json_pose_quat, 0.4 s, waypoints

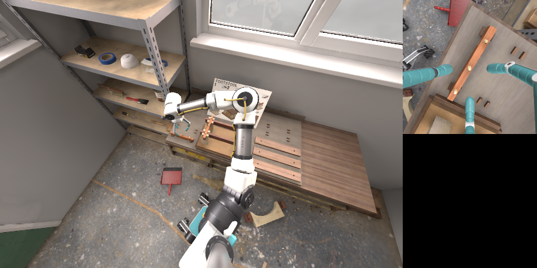R 581 -340 125, -1 0 -100, 35 -94 0, 62, tips 0 -37 199, 33 18 200, -32 19 200. Base. Head -50 60. Camera 150 -51 948, 32 -38 -87, -77 -64 1
{"arm": {"position": [0.581, -0.340, 0.125], "rotation": [0.000, 0.984, 0.176, -0.003], "gripper": 0.062, "thumb": [0.000, -0.037, 0.199], "index": [0.033, 0.018, 0.200], "middle": [-0.032, 0.019, 0.200]}, "base": [0.000, 0.000, 0.000], "head": [-0.872, 1.047]}

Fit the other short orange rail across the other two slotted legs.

{"arm": {"position": [0.581, -0.340, 0.054], "rotation": [-0.002, 0.985, 0.175, 0.001], "gripper": 0.063, "index": [0.033, 0.018, 0.199], "middle": [-0.033, 0.018, 0.199]}}
